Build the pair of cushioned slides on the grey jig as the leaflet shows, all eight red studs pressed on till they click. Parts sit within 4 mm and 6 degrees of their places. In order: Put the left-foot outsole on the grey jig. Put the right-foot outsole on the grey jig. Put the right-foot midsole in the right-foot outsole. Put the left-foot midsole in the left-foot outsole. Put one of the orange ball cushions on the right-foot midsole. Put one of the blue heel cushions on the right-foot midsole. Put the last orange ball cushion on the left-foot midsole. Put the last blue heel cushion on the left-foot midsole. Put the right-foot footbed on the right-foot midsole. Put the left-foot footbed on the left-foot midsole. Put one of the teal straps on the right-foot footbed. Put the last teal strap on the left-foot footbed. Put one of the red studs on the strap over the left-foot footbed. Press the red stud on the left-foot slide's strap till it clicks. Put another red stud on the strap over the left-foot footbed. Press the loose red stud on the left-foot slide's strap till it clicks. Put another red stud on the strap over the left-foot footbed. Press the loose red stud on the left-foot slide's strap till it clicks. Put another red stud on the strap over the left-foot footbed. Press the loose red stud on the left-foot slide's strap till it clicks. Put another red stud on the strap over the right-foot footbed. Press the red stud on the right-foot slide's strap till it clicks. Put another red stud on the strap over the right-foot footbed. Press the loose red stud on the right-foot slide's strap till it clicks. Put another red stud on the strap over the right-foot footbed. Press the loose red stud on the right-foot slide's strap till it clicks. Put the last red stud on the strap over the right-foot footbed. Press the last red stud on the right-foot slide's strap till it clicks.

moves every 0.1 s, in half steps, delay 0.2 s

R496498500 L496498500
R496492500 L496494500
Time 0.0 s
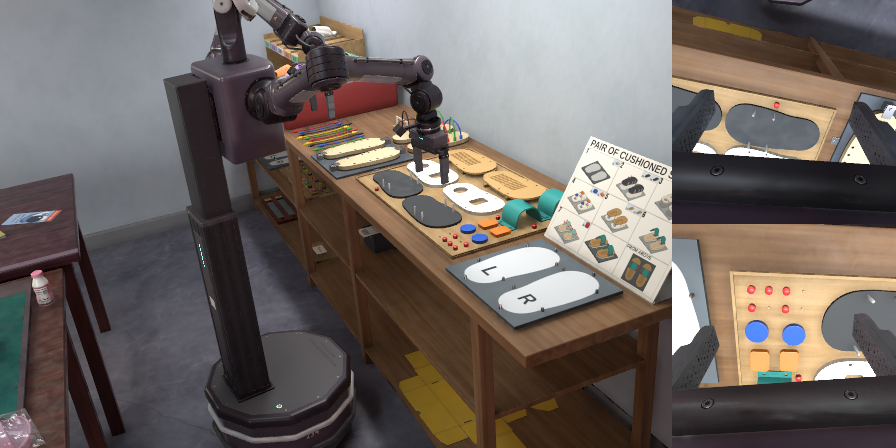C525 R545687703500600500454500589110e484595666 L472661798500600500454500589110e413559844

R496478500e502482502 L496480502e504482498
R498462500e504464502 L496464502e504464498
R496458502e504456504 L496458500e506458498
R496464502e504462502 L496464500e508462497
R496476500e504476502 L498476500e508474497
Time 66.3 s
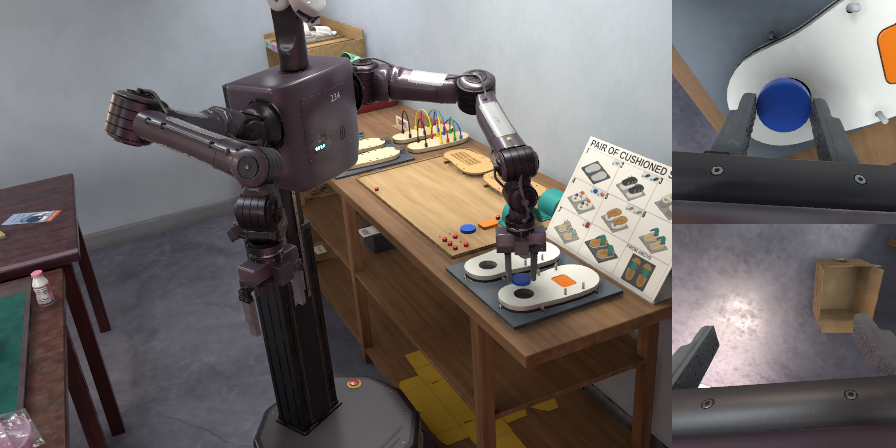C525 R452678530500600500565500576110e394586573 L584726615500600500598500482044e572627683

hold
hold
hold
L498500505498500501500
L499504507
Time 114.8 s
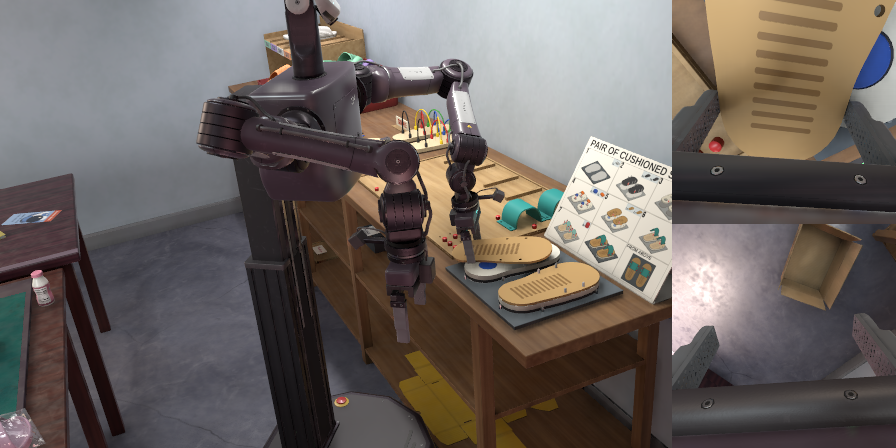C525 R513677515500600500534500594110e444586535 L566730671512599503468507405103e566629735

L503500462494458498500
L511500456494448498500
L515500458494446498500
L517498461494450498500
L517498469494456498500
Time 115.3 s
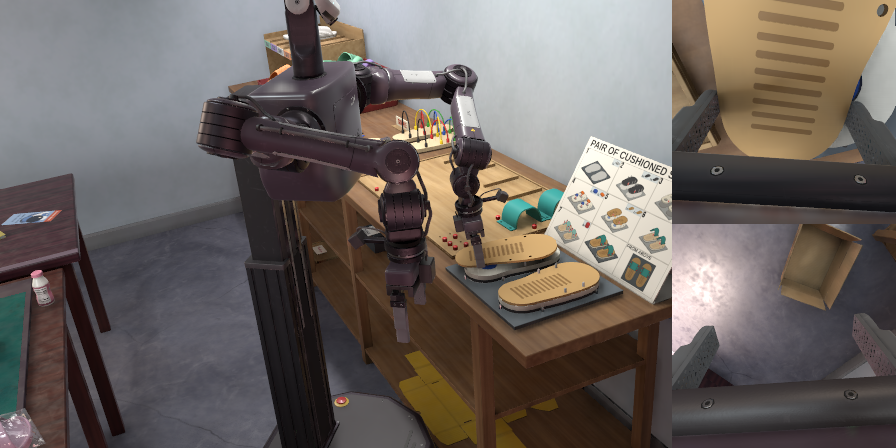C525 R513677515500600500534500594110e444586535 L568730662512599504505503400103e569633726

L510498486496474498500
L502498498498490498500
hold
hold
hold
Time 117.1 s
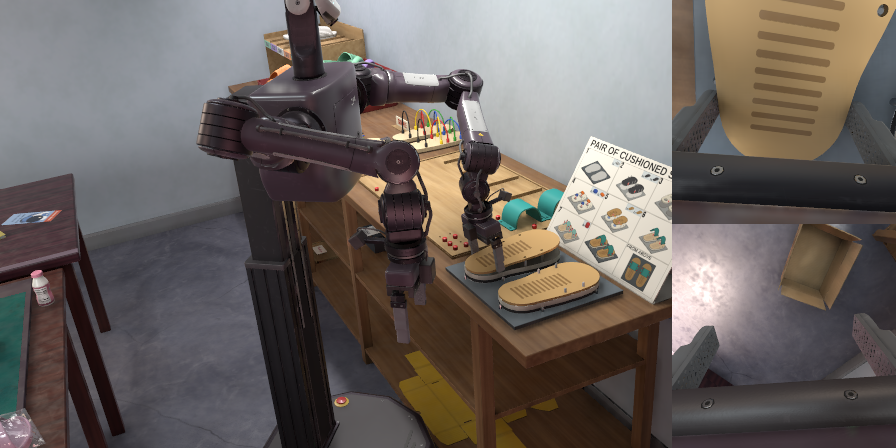C525 R513677515500600500534500594110e444586536 L571730655513599504539499408103e570633719

hold
L498500502498498500500
hold
L498498502500498498500
hold
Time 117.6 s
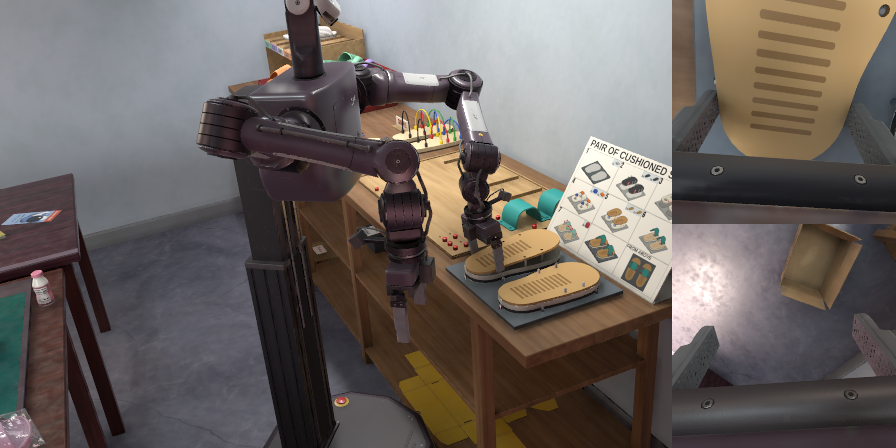C525 R513677515500600500534500594110e444586536 L571730655512599504539498408103e570633720

hold
hold
L500500502500500500507
hold
hold
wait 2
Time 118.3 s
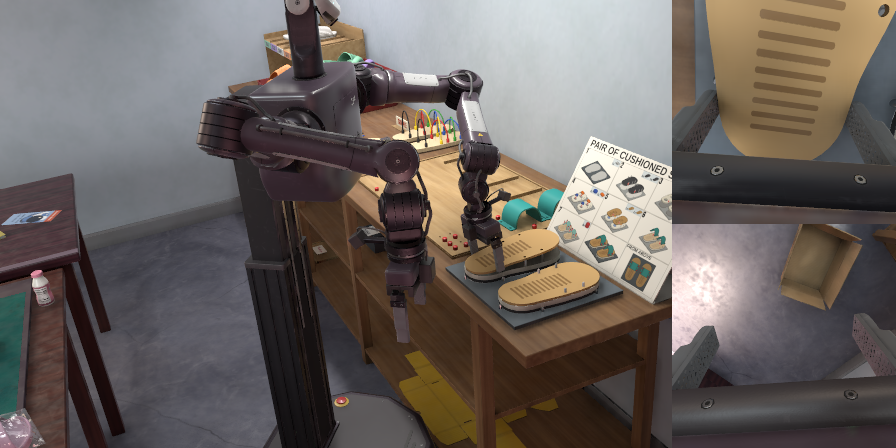C525 R513677515500600500534500594110e444586536 L571730655513599504540499408110e570633719

hold
L498488502e502490496
L498470502e506470496
L498468502e508462496
L498482504e504480500
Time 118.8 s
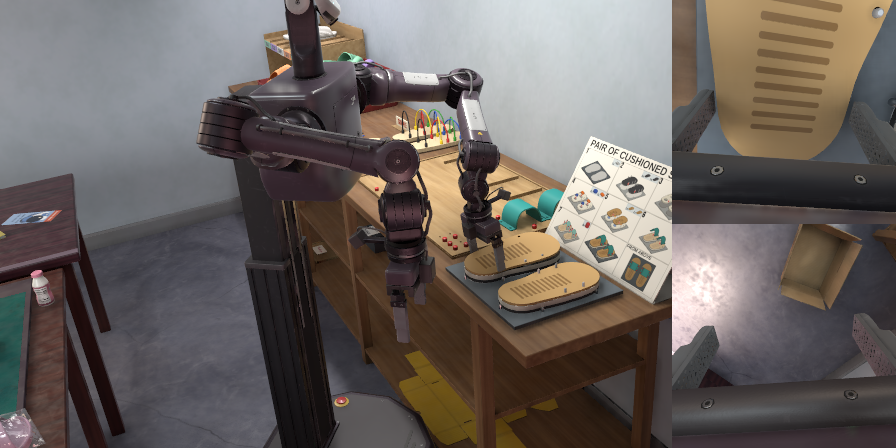C525 R513677515500600500534500594110e444586535 L571727655513599504540498408110e571630719

hold
hold
hold
L505480526500500502500e499474516
L510460554498500502482e494450552
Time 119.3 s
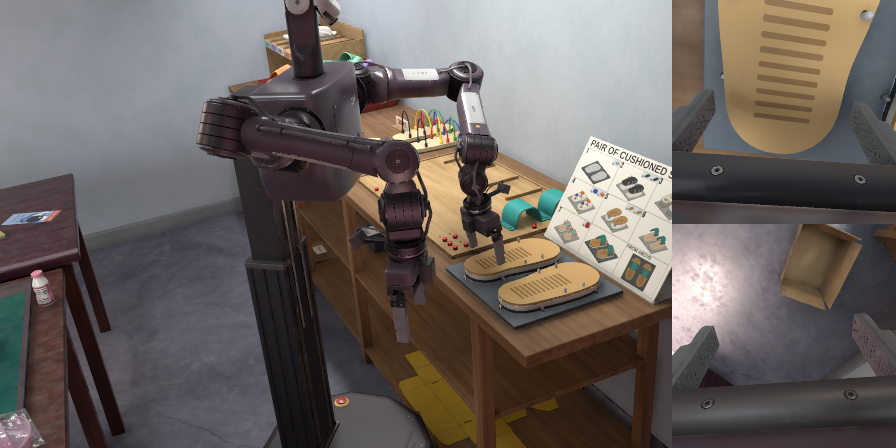C525 R513677515500600500534500594110e444586536 L571725655513599504540498408110e571628719

L523458587498502504500
L532468615498502506500
L542478625498502506500
L548486625498502506500
L556490620498502506500e443488582
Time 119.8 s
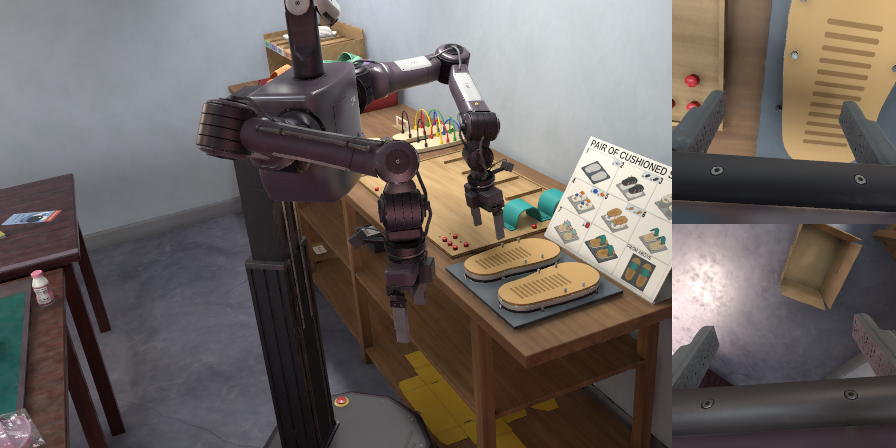C525 R513677516500600500534500594110e444586536 L580716683508600502538499408092e562619745

L564492616498502506500
L568498612500502506500
L573502608500502506500
L577506600498502506500
L573512588498502504500
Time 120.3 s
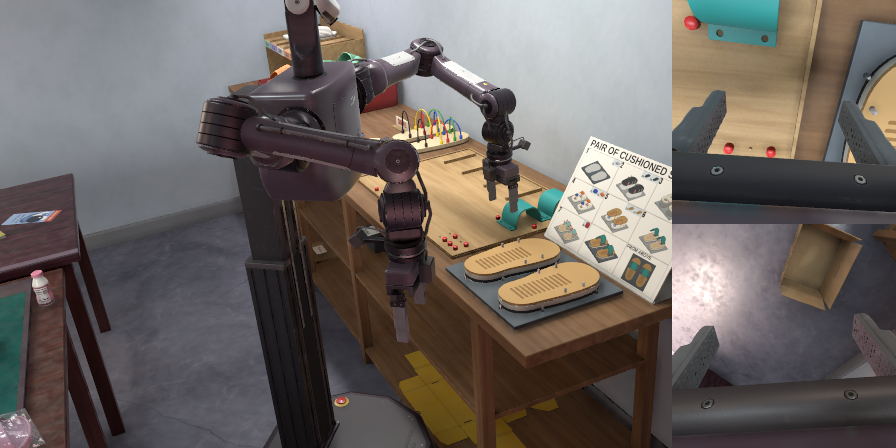C525 R513677515500600500534500594110e444586535 L597715711503600501537500407092e550618761

L554520562500502502500
L531522535
L512514514
hold
hold
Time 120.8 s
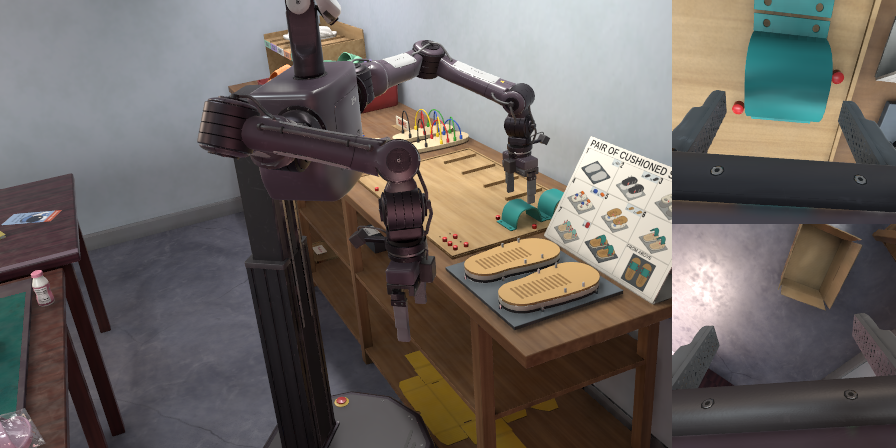C525 R513677516500600500534500594110e444586535 L610720726500600500536500407092e552619759

L496498500500500500500
L498502500
L498518498500502500500e514500490
L496534494500504500500
L498538494
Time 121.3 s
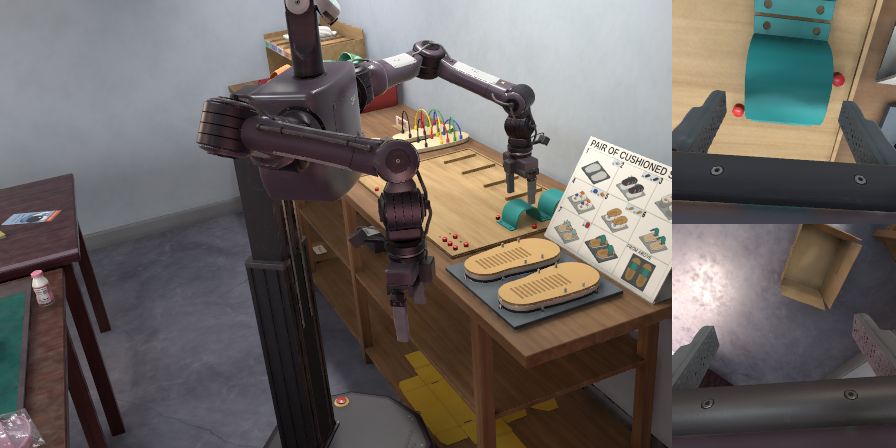C525 R513677516500600500534500594110e444586535 L610722725500600500535500406092e552619758

L498534500
L498520502
hold
hold
L498496500500500500480
